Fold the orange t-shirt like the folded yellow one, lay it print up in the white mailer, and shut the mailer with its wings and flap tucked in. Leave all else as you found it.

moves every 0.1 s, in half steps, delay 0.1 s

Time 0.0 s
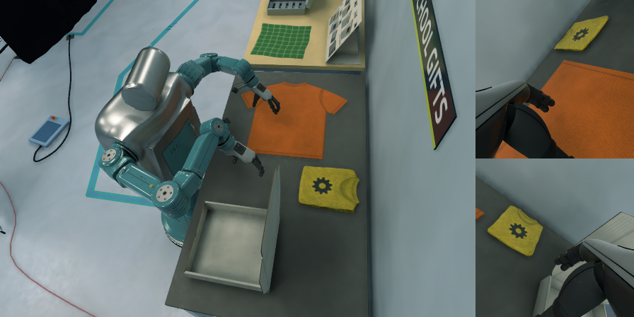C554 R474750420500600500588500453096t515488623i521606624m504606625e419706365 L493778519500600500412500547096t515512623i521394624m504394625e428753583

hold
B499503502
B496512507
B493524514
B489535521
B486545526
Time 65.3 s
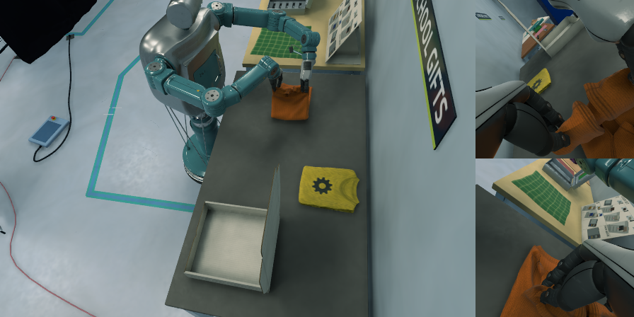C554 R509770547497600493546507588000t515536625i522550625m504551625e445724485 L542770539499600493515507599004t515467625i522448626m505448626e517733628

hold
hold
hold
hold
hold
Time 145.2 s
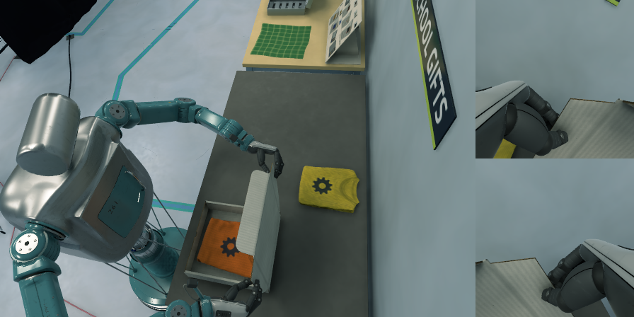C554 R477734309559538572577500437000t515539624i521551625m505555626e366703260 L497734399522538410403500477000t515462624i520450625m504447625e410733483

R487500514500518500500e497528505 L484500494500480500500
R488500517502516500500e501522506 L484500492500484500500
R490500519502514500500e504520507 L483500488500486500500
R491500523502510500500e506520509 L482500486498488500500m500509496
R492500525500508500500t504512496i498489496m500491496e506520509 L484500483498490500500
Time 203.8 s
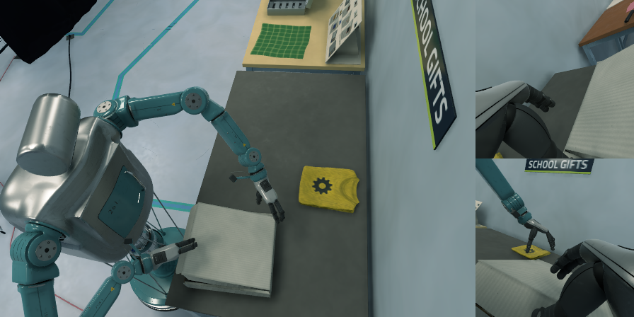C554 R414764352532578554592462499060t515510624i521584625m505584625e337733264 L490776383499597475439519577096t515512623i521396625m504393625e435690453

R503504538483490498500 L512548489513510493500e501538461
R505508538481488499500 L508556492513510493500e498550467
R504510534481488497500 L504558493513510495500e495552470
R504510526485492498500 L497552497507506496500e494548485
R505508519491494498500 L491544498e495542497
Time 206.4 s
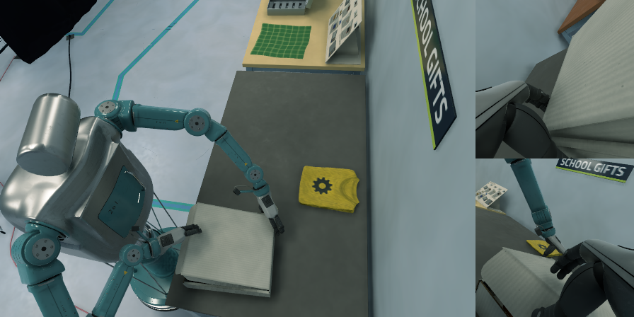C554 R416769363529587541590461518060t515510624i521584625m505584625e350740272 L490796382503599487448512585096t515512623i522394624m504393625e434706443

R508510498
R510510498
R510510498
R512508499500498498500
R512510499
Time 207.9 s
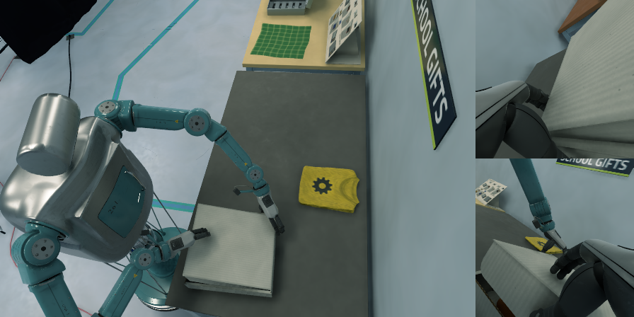C554 R423774362529587541590461519062t516507624i521582625m505584625e352741273 L491795382503599487448512584096t515512623i521394624m504393625e434706442

Rt499507500 Li501505501
Rt499505500i500501500 Li501506502
Rt499504500i500502500m499499500 Li501507502
Rt499503500 Li502507502
Li502508502
Ri500501500 Li502508502
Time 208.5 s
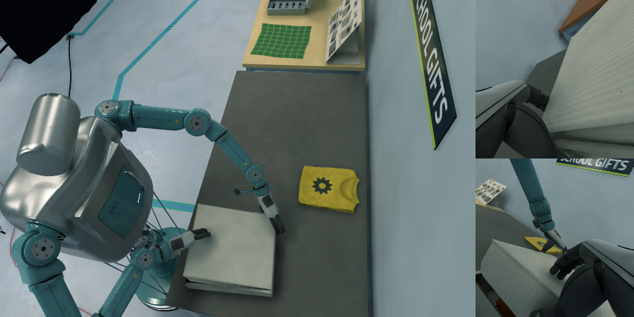C554 R423774362529586541590461519062t516506624i521582625m504584625e352741273 L491795382503599487448512584096t515512623i520400625m504393625e434706442

Li502508502
hold
Rt499506500i500499500 Li501507502
hold
R502500501m500499500
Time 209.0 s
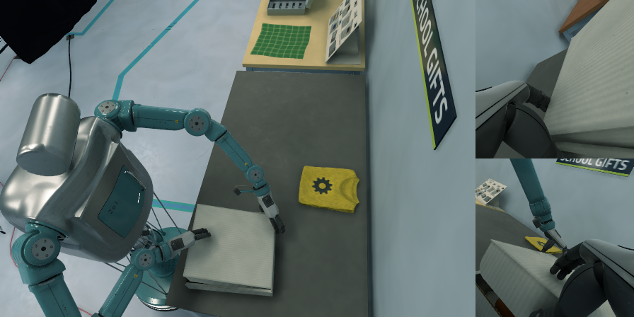C554 R423774362529587541590461519062t516506624i521582625m504584625e352740273 L491795382504599487447513584096t515512623i521404627m504393625e434706442

hold
hold
Rt499505500 Li502504500
Ri500501500 Li502503500
Li502503501
Li501502501
hold
Li501503500
Rt499506500i500499500
hold
Li501504501
hold
Rt499505500
Ri500501500
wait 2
R504502501
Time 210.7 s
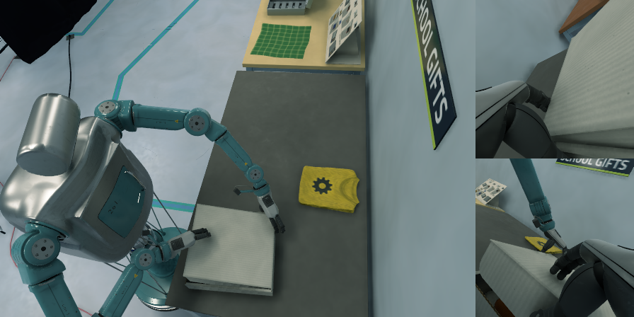C554 R423774362529587541590461519062t516506624i521582625m504583625e352741273 L491795382504599487447513584096t515512623i521405627m504393625e434706443

R506504500500500498500 Li501503501
R506506500t499506500i500499500
R506508500500500498500 Li501503501
R506508500499500496500 Li501502500
R506508500 Li501502500
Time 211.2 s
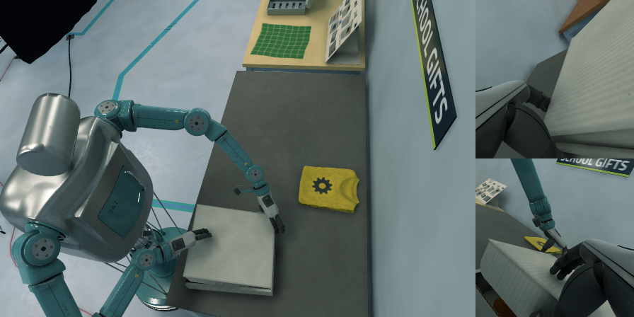C554 R424775362530586541590460519062t516505624i521582625m504583625e352741273 L491795382504599487447513584096t515512623i521403627m504393625e434706443

R506510500501500496500t499505500i500501500 Li502501500
R504510499
Rt499505500
R504504499
hold
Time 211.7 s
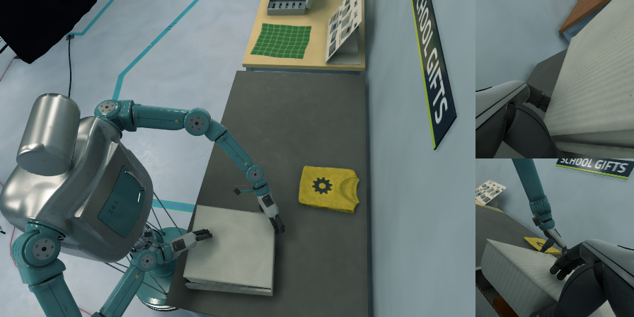C554 R424777362531586541589458519063t516505624i521582625m504583625e351742274 L491795382504599487448513584096t515512623i521403626m504393625e434706443

Li501502501
Rt499506500
Li501504501
Li501503500
hold
Li501502501
Li501501501
R502500501500500498500t498506500 Li501503501
R502504501 Li501503500
R502506501499500496500
R502510500
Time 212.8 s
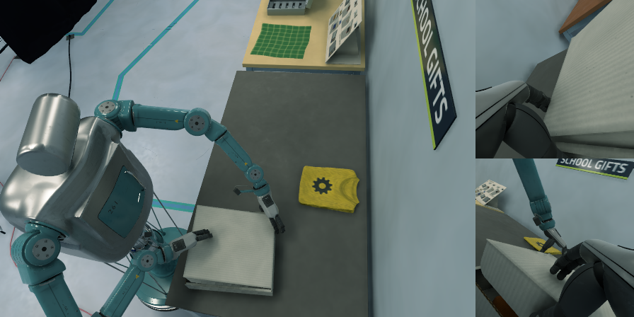C554 R424777362532586541589458519063t516504624i521582625m504583625e350743274 L491795382504599487448513584096t515512623i521403626m504393625e434706443

R500512500499500494500t498505501m500501500 Li501503501
R500514500499500494500e491506504 Li501504501
R500514500500500494500t499505500e491506504
R502512500500500494500t499506500i500502500 Li501503501
R502510500499500494500t498507500 Li501503501
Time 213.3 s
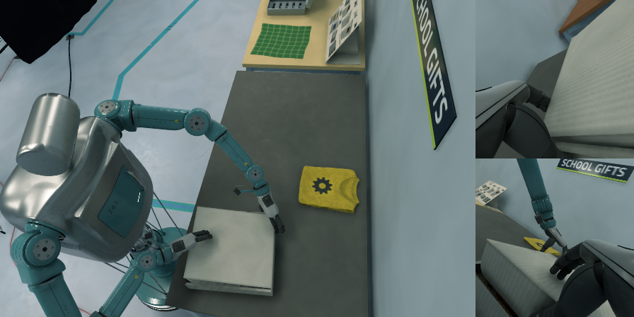C554 R424780362535585540587455519064t516504624i521582625m504584625e348744275 L491795382504599487448513584096t515512623i521404626m504393625e434706442

R502508501t498508500
R502506501 Li502502500
R502502500501500498500t497509500 Li502501500
Rt497509500 Li502501500
R504500501t497510500
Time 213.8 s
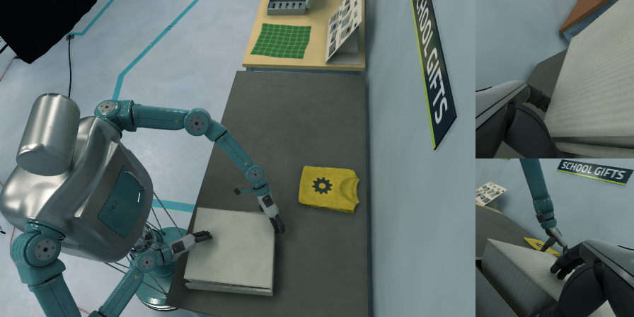C554 R423782362537584540586453519063t516506624i521584625m504584625e346745276 L491795382504599487448513584096t515512623i521403626m504393625e434706443

R504500501500500498500
Rt498510500
Li501502501
Li501503501
Rt498509500
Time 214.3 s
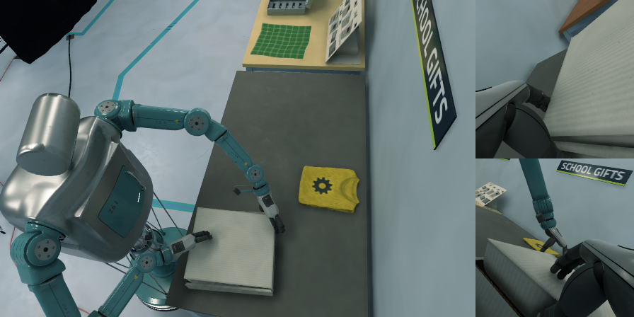C554 R423782362537584540586453519061t515508624i521584625m504585625e346745276 L491795382504599487447513584096t515512623i521403626m504393625e434706443

hold
hold
Rt499509499
hold
hold
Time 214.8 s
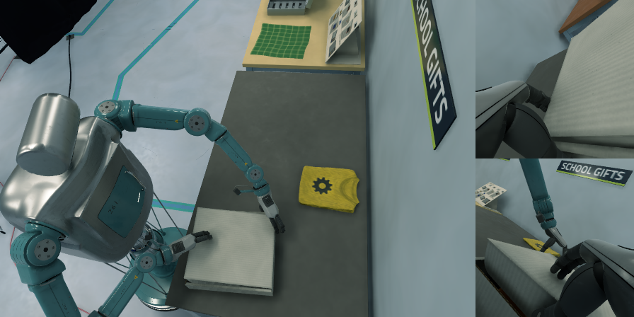C554 R423782362537584540586453519060t515509624i521584625m504585625e346745276 L491795382504599487447513584096t515512623i521403626m504393625e434706443

hold
Rt499508500
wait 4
L496504499
Rm500499501 Li501502500
hold
Rm500498500 Li501503501
Rt500508500 Li501504501
hold
Li502503501
hold
hold
Rt500507500 Li502503500
R500500500499500502500t499501500i500506500m500504500
R496500499500500506500t499497501i500508500m500508500
R495500497499500511500t499496501m500508500 Li502501501
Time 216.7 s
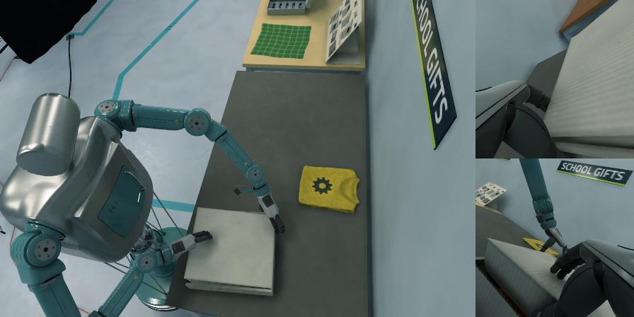C554 R423782362536584539586454520064t515508625i521588626m504587626e347745275 L491795382504599487447513584096t515512623i521404626m504393625e434706443

R495500497499500513500t499497500 Li502502501
R495500497498500515500t498498500m500501500
R496500499498500515500
R496498499498500515500t499499500 Li500503500
R496502501496500517500t501498500
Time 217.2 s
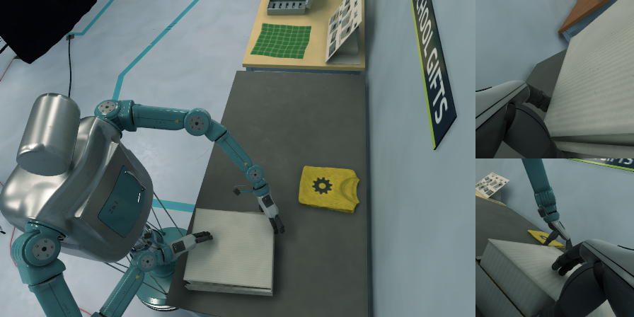C554 R422782361527588538591464520075t514503625i521592625m504594625e351742274 L491795382503599487448513584096t515512623i522404627m504393625e434706443

R498504500497498519500t501502500i500497500m500497500 Li500503501
R500502502497498521500t501508500i500493500m500495500 Li500502501
R500504500497500521500t501513500i500491500m500493500
R500506502497500519500t500497499i500504500m500498500 Li499499500
R502506501499500519500t500492499 Li499498499
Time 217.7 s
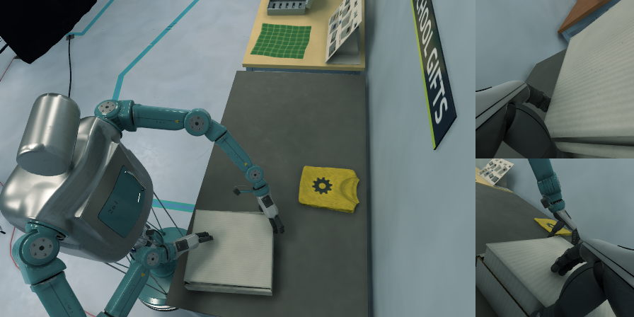C554 R421783361509593536596482521063t516510625i521585625m504592625e359738274 L490796382503599487448512585096t515512623i522407627m504393625e434706442

R502506501499500519500t499491499 Li499497499
R502506500496500517500t500496500 Li500495499
R502508500496500517500t500499500m499501500 Li500491498
R502506501498500515500e526486504 Li501492498
R502506501499500513500
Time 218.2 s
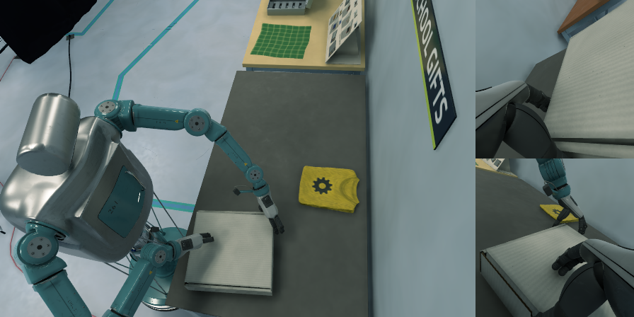C554 R421784361496594533598497521077t515501624i521592625m505592625e364736275 L490796382503599487448512585096t515512623i521400626m504393625e434706442

R502504500499500511500
R500506500498500509500m500500501 Li500499500
R500506500
R500506500
R500506500500500502500
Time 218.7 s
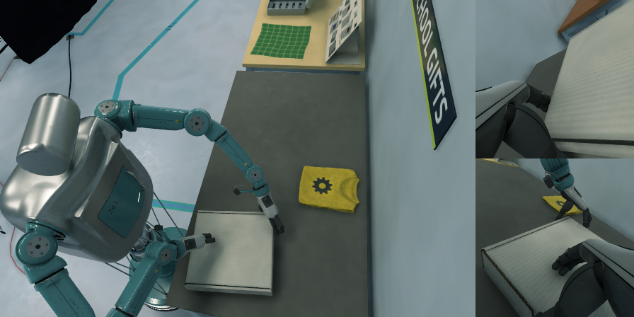C554 R421785361489594532598505521077t515501624i521592625m504593625e368734275 L490796382503599487448512585096t515512623i521394624m504393625e434706442

hold
hold
hold
R498490500t500497500i500503500m499503501 L508488498
R500476498t500491500i500509500m499510500 L514472499
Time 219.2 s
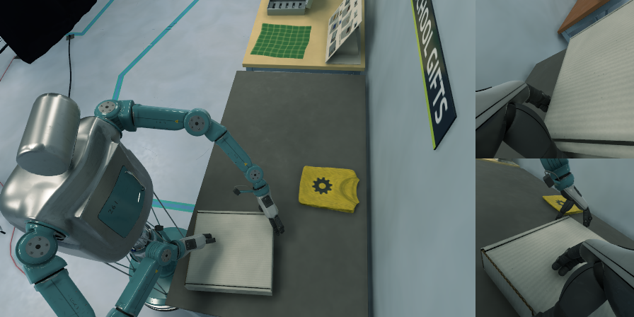C554 R421785361488594532598505521077t515501624i521593625m504593625e368734275 L490795382503599487448512585096t515512623i521394624m504393625e434706442

R500456490t500487499i500510500m500514500 L507452504
R499446478i500507499m500510499 L495440514e508442531
R498444466i500504499 L491432521e505432538
R498448459500500498500 L485434524500498500500e503434538
R497456453499500494500 L479444532500492498500
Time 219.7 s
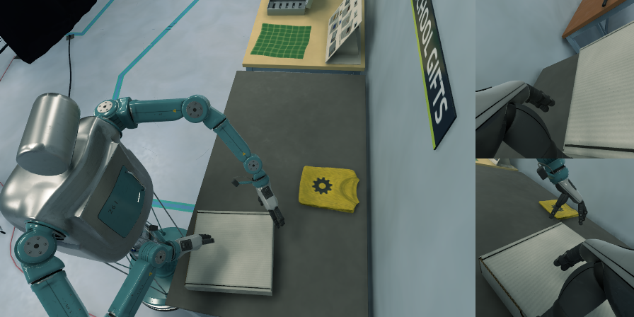C554 R420771354489594532598505521096t515488623i521604625m504607625e366726269 L490779385504599488448513584096t515512623i521394624m504393625e435691450

R496464450497500488500 L471452542499488496500
R495470448497500486500 L467458549499488496500
R496476450497500488500 L465464552500488498500
R496480450496500491500 L466468554500488498500
R495482448496500491500 L466470554500490498500
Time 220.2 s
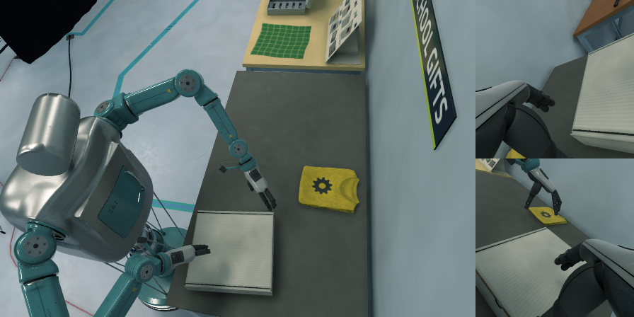C554 R419764340498596529598495521096t515488623i521605624m504607625e355718260 L482768398509599487439516578096t515512623i521394624m504393625e431677466

R495482448498500490500 L466472554500490498500
R495482446498502490500 L464472554498488499500
R494482444498502492500 L464474556498488499500
R496482443498500492500 L464476556500490498500
R496482441498500492500 L463476557500490498500
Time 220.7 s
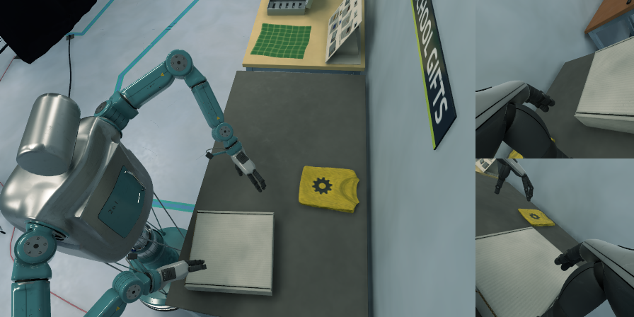C554 R418759326507596527597487521096t515488623i521605624m504607625e342708254 L473761413513598487431518570096t515512623i521394624m504393625e421673485

R495484439498500492500 L461476557500488498500
R495484439498500492500 L461478557500488500500
R496486441496502493500 L463480557498490500500
R497488447497502495500 L467484551498490500500
R497490455499500496500 L471488542500492500500
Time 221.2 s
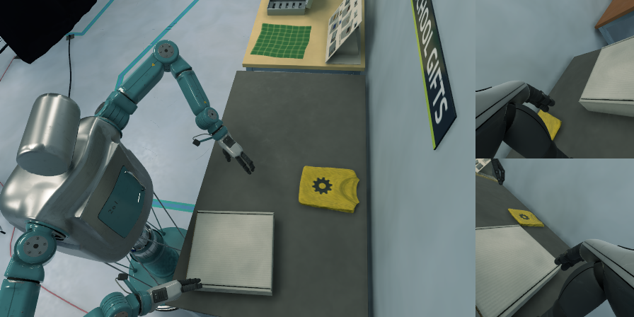C554 R417755310513596525596481520096t515488623i521605624m504607625e329699252 L463755428515598487425520563096t515512623i521394624m504393625e403679505

R497492464499500496500 L479492530500494500500
R498496474499500496500 L487496522500496500500
L493498512
R501500496
hold
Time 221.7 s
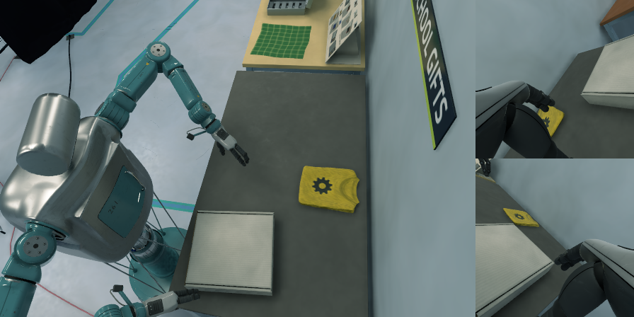C554 R417754304516596525596479521096t515488623i521605624m504607625e325696252 L459753433516598487423521560096t515512623i521394624m504393625e396684510

hold
hold
hold
hold
hold
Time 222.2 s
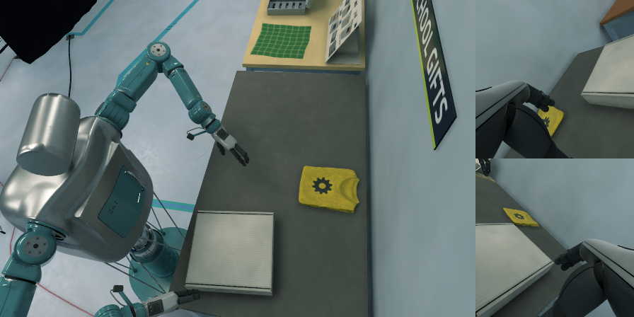C554 R417753304516596525596479521096t515488623i521605624m504607625e325696252 L459753433516598487423520560096t515512623i521394624m504393625e396684510

hold
hold
hold
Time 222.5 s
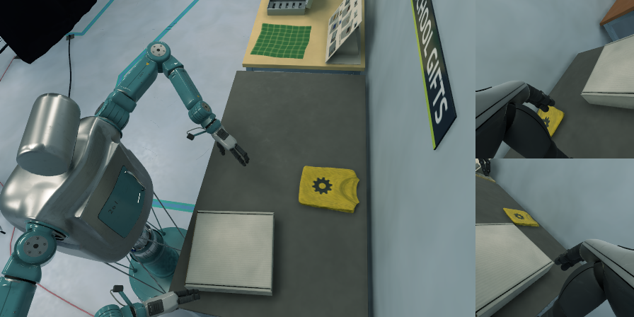C554 R417753304516596525596479521096t515488623i521605624m504607625e325696252 L459753433516598487423520560096t515512623i521394624m504393625e396684510

hold
hold
hold
hold
hold
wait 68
done
